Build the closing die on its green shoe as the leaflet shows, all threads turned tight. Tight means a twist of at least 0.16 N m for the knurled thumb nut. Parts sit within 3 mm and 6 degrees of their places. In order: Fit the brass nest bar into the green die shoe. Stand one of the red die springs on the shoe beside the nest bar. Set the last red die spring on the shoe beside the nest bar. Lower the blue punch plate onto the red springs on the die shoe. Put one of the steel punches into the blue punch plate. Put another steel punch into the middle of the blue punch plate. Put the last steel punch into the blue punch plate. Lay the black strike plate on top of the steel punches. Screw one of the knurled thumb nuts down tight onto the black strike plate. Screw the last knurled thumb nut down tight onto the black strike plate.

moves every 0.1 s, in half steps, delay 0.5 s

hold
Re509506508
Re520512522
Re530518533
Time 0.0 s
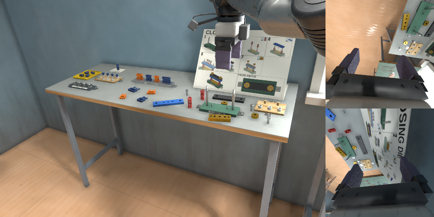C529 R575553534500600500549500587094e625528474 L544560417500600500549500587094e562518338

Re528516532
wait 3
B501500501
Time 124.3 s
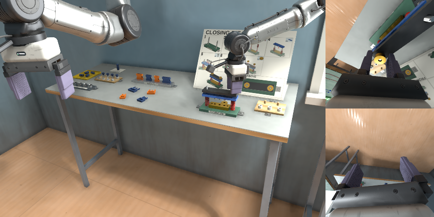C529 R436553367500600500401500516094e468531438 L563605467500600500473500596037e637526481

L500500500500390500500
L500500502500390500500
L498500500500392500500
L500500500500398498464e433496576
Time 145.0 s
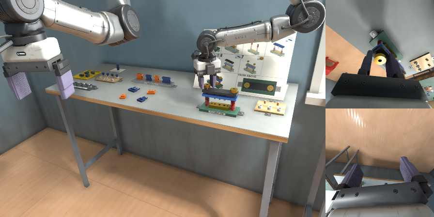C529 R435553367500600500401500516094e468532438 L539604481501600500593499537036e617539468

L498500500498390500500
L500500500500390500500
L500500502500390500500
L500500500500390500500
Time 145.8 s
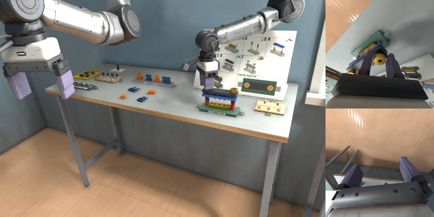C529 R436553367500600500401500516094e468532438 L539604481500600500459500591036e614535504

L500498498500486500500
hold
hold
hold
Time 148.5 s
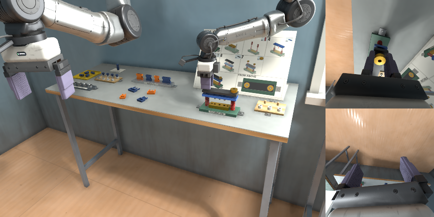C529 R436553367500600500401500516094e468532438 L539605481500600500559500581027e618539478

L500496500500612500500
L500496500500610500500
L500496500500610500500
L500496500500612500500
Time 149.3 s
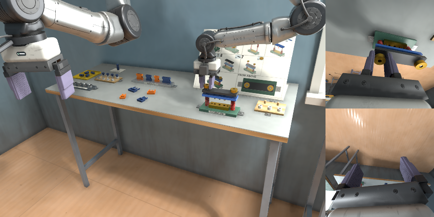C529 R435553367500600500401500516094e468532438 L539605481500600500578500438027e610538446

L500496498500574500500
L500494498500538500500
L500494498500514500500
hold
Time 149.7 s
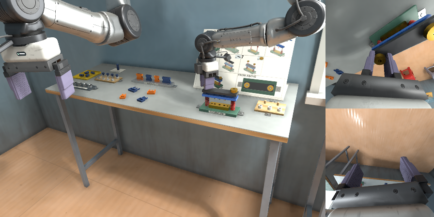C529 R435553367500600500401500516094e468532438 L539605481500600500508500400027e599536430

hold
hold
hold
hold
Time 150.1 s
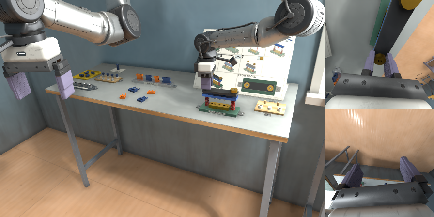C529 R435553367500600500401500516094e468531438 L539605481500600500463500407030e592533424

hold
hold
L500502502
hold
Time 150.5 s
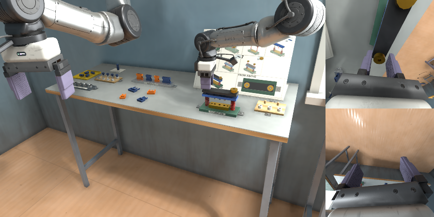C529 R435553367500600500401500516094e468531438 L539604481500600500463500407037e592533423

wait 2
L500500500500478500500
L500500500500450500500
L502500502500422500500
L500500500500402500500
L500500500500392500500
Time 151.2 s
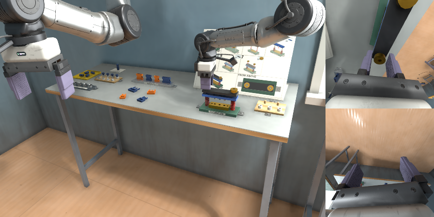C529 R435553367500600500401500516094e468532438 L539604481500600500463500407037e592534424

L500500500500390500500
L500500500500390500500
L500500500498390500500
L500500500498390500500
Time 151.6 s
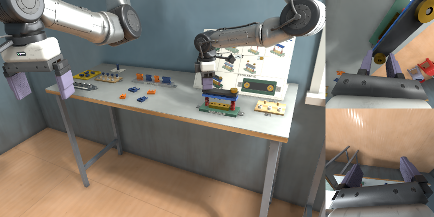C529 R436553367500600500401500516094e468531438 L539604481500600500514500401037e601536433

L500500502498390500500
L500500500500390502500
L500500500500390502500
L500500500498390500500
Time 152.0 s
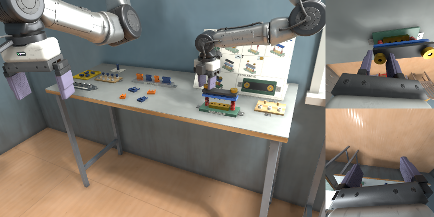C529 R436553367500600500401500516094e468531438 L539604481501600500581500441037e611539448

L500500502498390500500
L500500500500390500500
L500500500500390500500
L498500500500390500500
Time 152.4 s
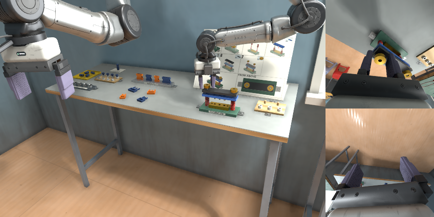C529 R435553367500600500401500516094e468531438 L539604481500600500598500518037e617539464

L498500502498390500500
L500500500498390500500
L500500500500390500500
L500500500500390500500
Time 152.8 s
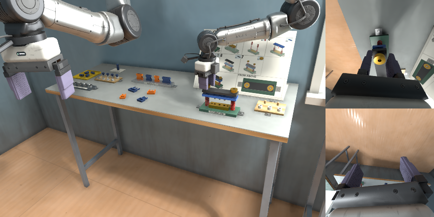C529 R436553367500600500401500516094e468531438 L539604481500600500555500583037e618538481

L498498500498390500500
L500498500498390500500
L500500500500396500463
L500500500500428500500
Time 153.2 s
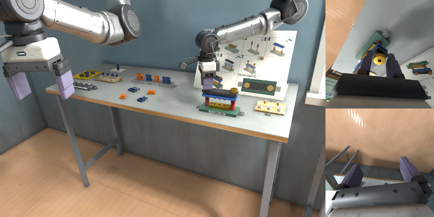C529 R436553367500600500401500516094e468531438 L539605481500600500478500597037e615536499

L500500500498462500500
L500500500498486500500
hold
hold
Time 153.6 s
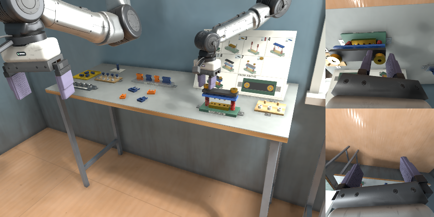C529 R435553367500600500401500516094e468531438 L539604481500600500415500552037e607531517

hold
hold
L500500500500524500500
L500500500500550500500
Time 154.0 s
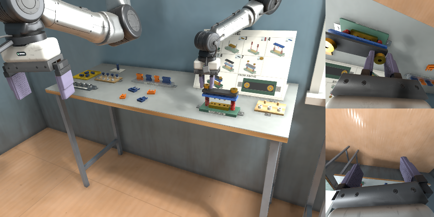C529 R435553367500600500401500516094e468531438 L539604481500600500407500537027e604530521

L498500500500578500500
L498500500500598500500
L498500500500608500500e539524408
L498500500500610500500
L498500500500610500500
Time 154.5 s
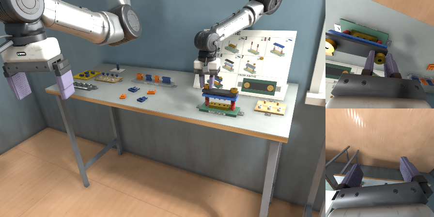C529 R435553367500600500401500516094e468532438 L539604481500600500412500547027e607531517

L498500500500610500500
L498500500500610500500
L498500500500610500500
L498502500500610500500
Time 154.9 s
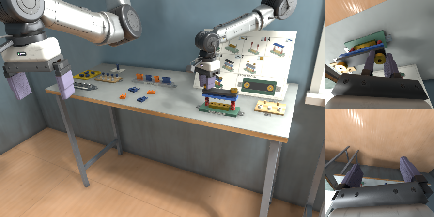C529 R436553367500600500401500516094e468532438 L539605481500600500464500593027e615536500

L498502500500612500500
L498502502500612500500
L500502502500610500500
L500502502500610500500
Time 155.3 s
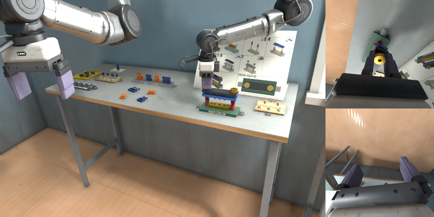C529 R436553367500600500401500516094e468532438 L539605481500600500542500591027e618538482

L500502502500610498500
L500502502500610498500
L500502502500610500500
L500502502500610500500
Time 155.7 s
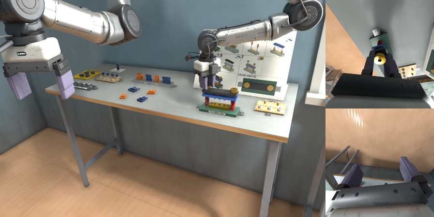C529 R436553366500600500401500516094e468531438 L539605481500600500595500532027e617539466

L500502502500610500500
L500502500500610500500
L500502500500610500500
L500502500500610500500
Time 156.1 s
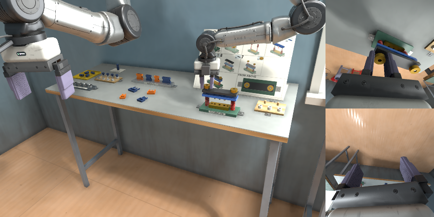C529 R435553366500600500401500516094e468532438 L539605481500600500589500454027e612539450

L500502500500604500510
L500502500500574500500
L500502500500540500500
hold
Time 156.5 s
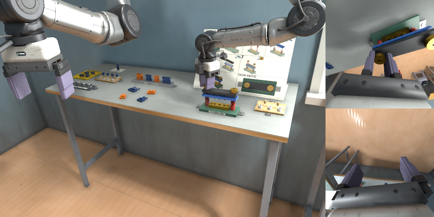C529 R435553367500600500401500516094e468532438 L539605481500600500528500404027e602536434

hold
L498500502500500500500
hold
hold
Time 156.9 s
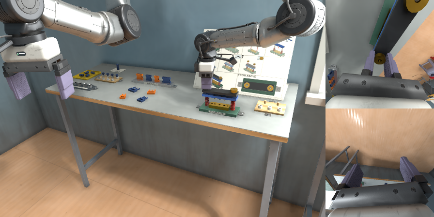C529 R435553367500600500401500516094e468532438 L539605481500600500466500406027e592533424

hold
L498500500500476500500
L498500500500448500500
L502500502500420500500
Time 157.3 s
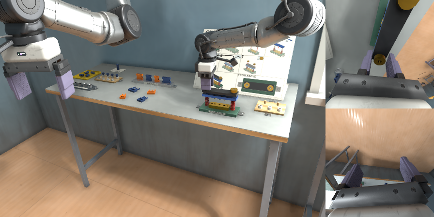C529 R436553367500600500401500516094e468532438 L539605481500600500462500407037e591533423

L502500502500402500500
L500500500500392500500
L500500500498390500500
L500500500498390500500
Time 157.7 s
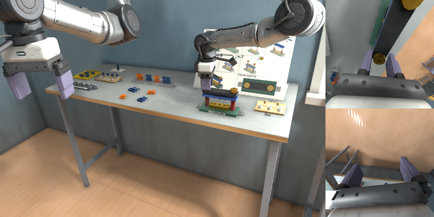C529 R435553367500600500401500516094e468531438 L539605481500600500479500402037e594534426

L500500500498390500500
L500500500500390502500
L500500500500390502500
L500500500500390500500
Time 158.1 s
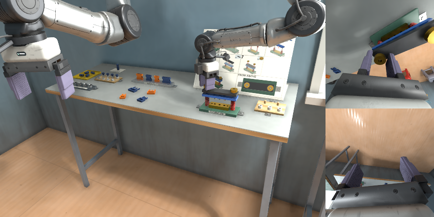C529 R435553367500600500401500516094e468531438 L539605481501600500552500415037e606538440

L500500500498390500500
L500500500498390500500
L502500502500392500500
L500500500500390500500
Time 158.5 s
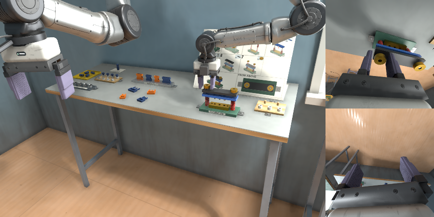C529 R435553367500600500401500516094e468531438 L539605481500600500598500479037e614539456

L498500500498390500500
L498500502498390500500
L500500502500390500500
L500500500500390500500
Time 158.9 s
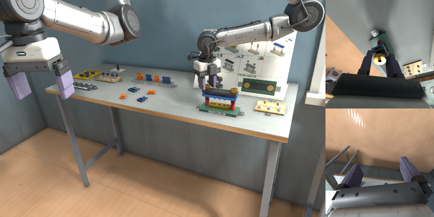C529 R436553367500600500401500516094e468531438 L539605481500600500583500555037e618539472

L500500498498390500500
L498500500498390500500
L498500502500390500500
L500500500500390500500
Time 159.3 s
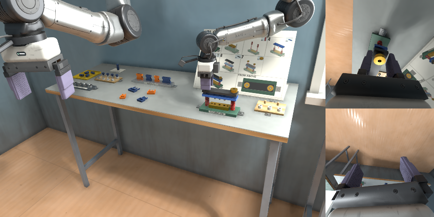C529 R435553367500600500401500516094e468531438 L539605481500600500518500598037e617537490

L500500500498396500464
L500500500498428500500
L500500500500464500500
L500500498500486500500
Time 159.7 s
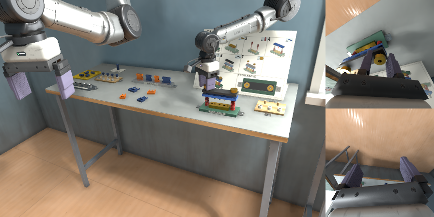C529 R435553367500600500401500516094e468531438 L539605481500600500441500581037e612534508

hold
hold
hold
hold
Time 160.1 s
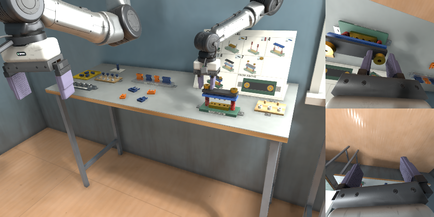C529 R435553367500600500401500516094e468531438 L539605481500600500408500539031e605530520

hold
L500500500500524500500
L500500500500550500500
L500500500500578500500
L500500500500598500500
L500500500500610500500
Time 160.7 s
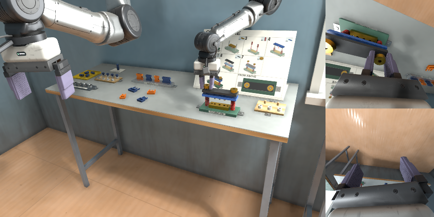C529 R436553367500600500401500516094e468531438 L539605481500600500407500537027e604530520

L500498500500612500500
L500498500500610500500
L500498500500610500500
L500498500500610500500
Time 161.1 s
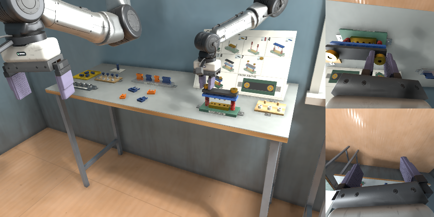C529 R436553367500600500401500516094e468532438 L539605481500600500430500572027e611534509

L500498500500610500500e508510410
L500498500500610500500
L500498500500610500500
L500498500500610500500
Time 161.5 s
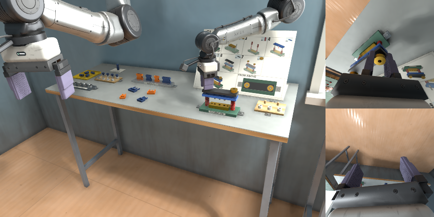C529 R435553367500600500401500516094e468532438 L539605481500600500504500600027e617537492

L500498500502610500500
L500498500500610500500
L500498500500610500500
L500498500500610500500
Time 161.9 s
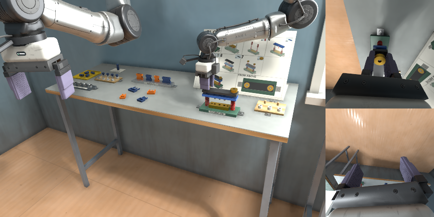C529 R435553367500600500401500516094e468531438 L539605481500600500575500567027e618539474

L500498500500610500500
L500498500500610500500
L500498500500610500500
L500498500500610500500
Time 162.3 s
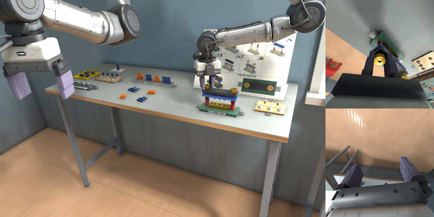C529 R435553367500600500401500516094e468531438 L539605481500600500600500492027e615539457

L500498500500610500500
L500498500500610500500
L500498500500604500510
L500498500500574500500
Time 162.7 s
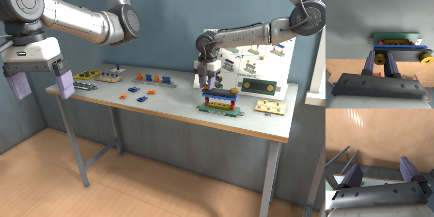C529 R435553367500600500401500516094e468531438 L539605481500600500564500423027e607538441

L500498500500538500500
L500498500500514500500
hold
hold
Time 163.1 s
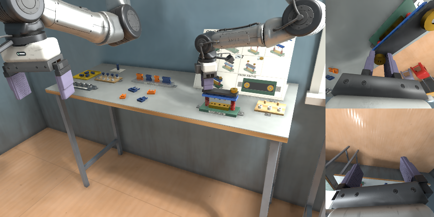C529 R435553367500600500401500516094e468531438 L539605481500600500488500401027e595534426

hold
hold
hold
L500500500500476500500
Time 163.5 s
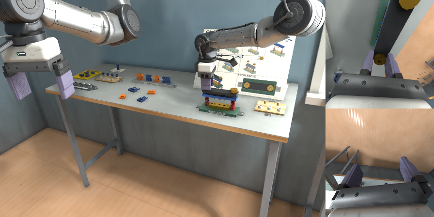C529 R436553367500600500401500516094e468531438 L539605481500600500462500407037e591533423

L500500500500450500500
L502500502500422500500
L500500502500402500500
L500500500500392500500
L500500500500390500500
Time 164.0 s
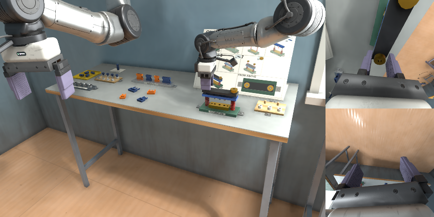C529 R435553367500600500401500516094e468531438 L539605481500600500468500405037e592534424

L500500500498390500500e551512580
L500500500498390500500
L500500500500390500500
L500500500500390500500
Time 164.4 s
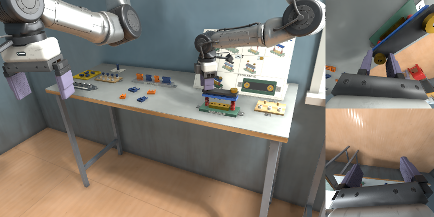C529 R435553367500600500401500516094e468531438 L539605481500600500533500406037e603537436

L500500500498390500500
L500500502498390500500
L500500500500390500500
L500500500500390500500
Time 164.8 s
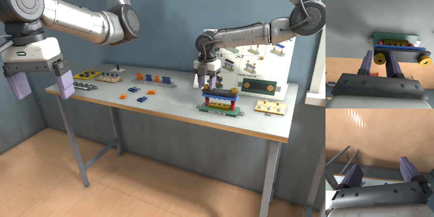C529 R436553367500600500401500516094e468531438 L539605481500600500591500459037e613539452

L500500500498390500500
L500500502498390500500
L500500500498390500500
L498500500500390502500
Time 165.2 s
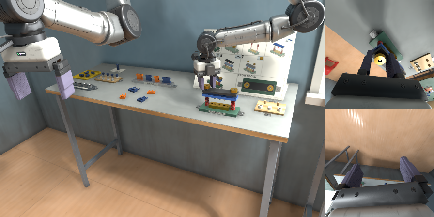C529 R435553367500600500401500516094e468531438 L539605481500600501593499537037e617539469

L498500500500390502500
L500500500500390500500
L500498502498390500500
L498498502498390500500
